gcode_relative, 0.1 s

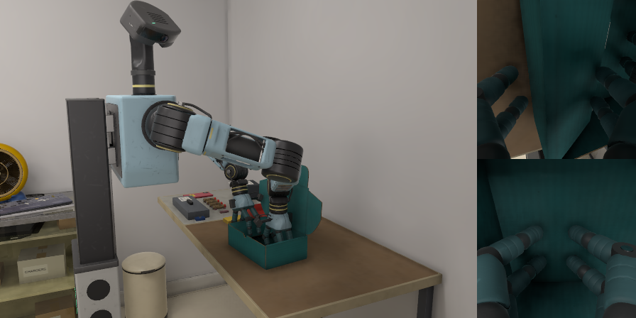R 457 -39 17, 0 0 -100, -11 99 0, 25, tips 19 -21 130, 19 20 130, -19 19 130, -19 -20 130. L 414 104 42, 4 -35 -93, 9 -93 35, 78, tips 19 47 131, 19 -47 131, -19 -41 131, -19 48 131. Base. Camera -161 -1110 541, 40 90 -17, 91 -41 -1

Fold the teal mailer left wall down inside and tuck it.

T1 G91 G1 X0.0 Y0.0 Z0.0 A0.0 B0.0 C0.0 S27.4
T2 G91 G1 X-0.1 Y0.9 Z-1.6 A1.0 B0.2 C0.0 S74.2
T2 M100 (index) 0.0 1.0 0.0
T2 M100 (middle) 0.0 1.3 0.0
